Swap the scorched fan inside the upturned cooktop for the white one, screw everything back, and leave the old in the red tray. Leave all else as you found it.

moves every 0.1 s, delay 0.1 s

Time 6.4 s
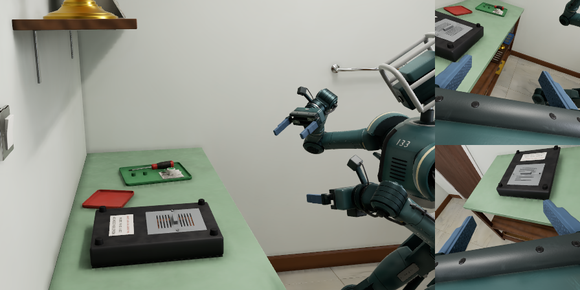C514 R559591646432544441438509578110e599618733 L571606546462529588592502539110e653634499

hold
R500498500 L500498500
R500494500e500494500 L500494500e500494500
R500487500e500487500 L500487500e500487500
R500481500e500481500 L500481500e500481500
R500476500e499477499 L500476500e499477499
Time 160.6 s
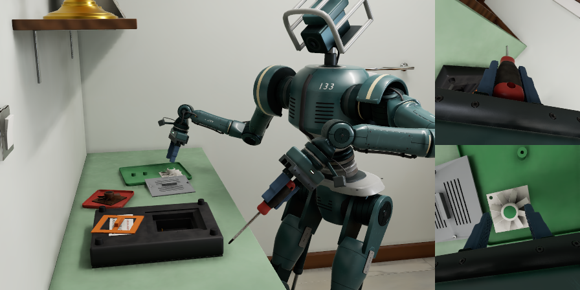C514 R450646760468594489469500595054e538612747 L530599512430570487447437444031e642569529

R498524500
R499516500
R500510500
R500505500
hold
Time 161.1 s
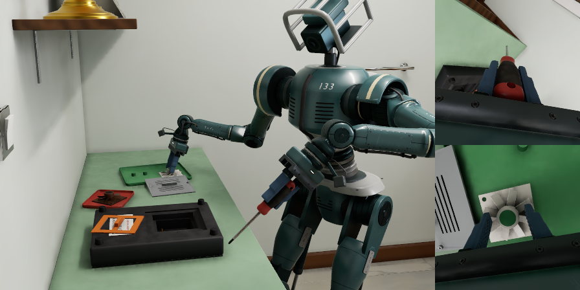C514 R450656760468594490469500595054e539614745 L530599513430570487447437444031e642569529

hold
R500500500500500500460
R500500500500500500460
R500500500500500500460
R500500500500500500460
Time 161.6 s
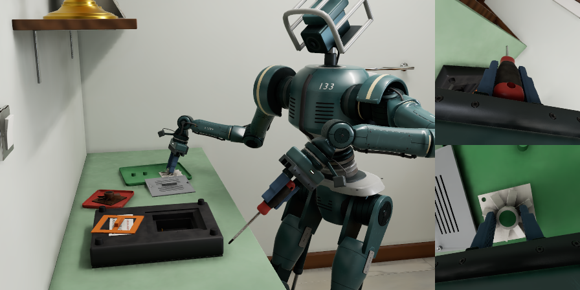C514 R450656760468594490469500595036e539614745 L530599512430570487447437444031e642569529

hold
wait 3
R500495500
R500488500e498499500
R500478500
R500470500
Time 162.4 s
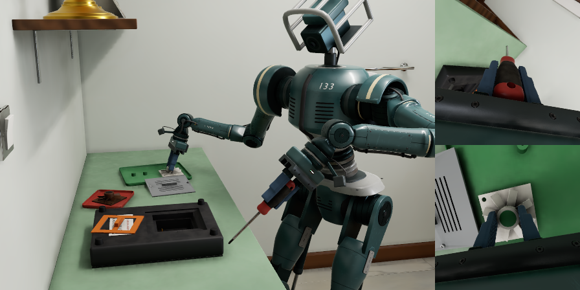C514 R450653760468594490470500595034e538614745 L530599513430570487447437444031e642569529

R500464499
R500463497500499500500
R501468488500497500500
R502476477500494500500e495499500
R503486462499491500500
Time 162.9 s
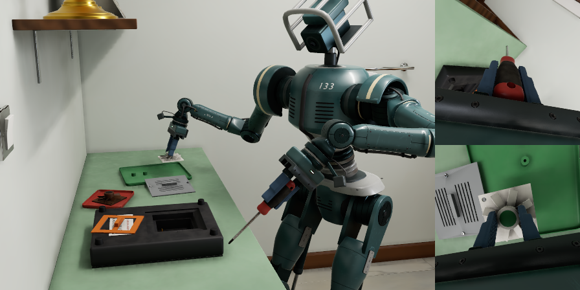C514 R450637758468594490468499595034e537610749 L530599513430570487447437444031e642569529

R503494450499488499500
R504498444500486499500
R504499443500486500500
R505500442499486500500
R505500442499486500500e491506492
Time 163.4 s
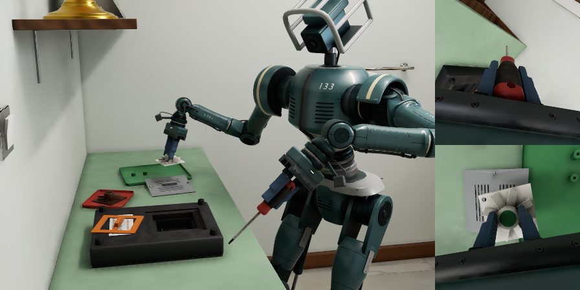C514 R452634730472594483447500585034e535612747 L530599512430570487447437444031e642569529

R505500441500485500500e488505491
R506500442500485500500
R506499443499486500500
R506499443499486500500
R507499445500486500500
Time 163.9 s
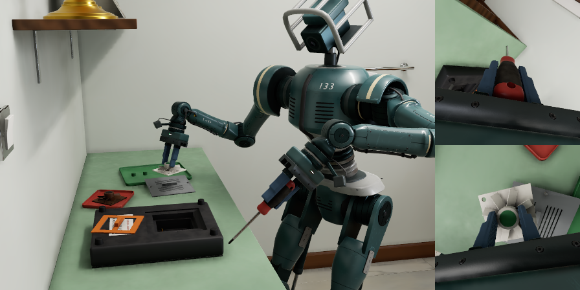C514 R454634703477594476429500570034e529613743 L530599513430570487447437444031e642569529

R507499446500486500500e477500487
R507500447499486500500e476501484
R507500445499486500500e474500481
R508499444499486500500e473500478
R508499443499485501500e473501473
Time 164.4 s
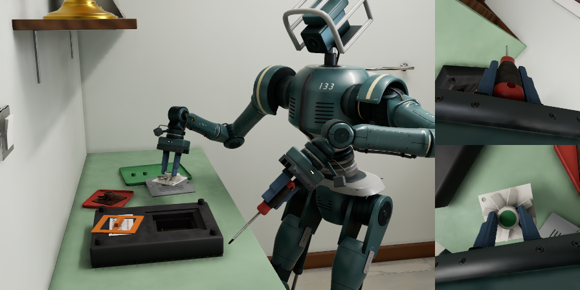C514 R458634671485594470412501548034e516613736 L530599513430571487447437444031e642569529

R508499443499485500500e474503468
R508500443499485500500e476504463
R509500443500485500500e478504459
R510500443500485500500e481504456
R509499444499484500500e484503454
